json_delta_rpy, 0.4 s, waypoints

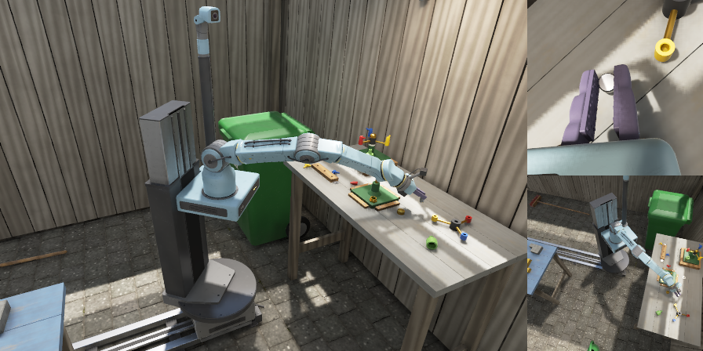R 917 93 85, 85 11 -52, 12 -99 0, 15. Base. Camera 656 -1247 832, -26 84 -48, 96 30 0

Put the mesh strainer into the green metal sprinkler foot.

{"arm": {"position": {"x": -129.7, "y": 4.8, "z": 78.4}, "rotation": {"roll": 0.1, "pitch": 0.2, "yaw": -0.1}, "grip": 0.00}, "base": {"forward": -0.2, "left": -0.1, "turn_left": 0.0}}
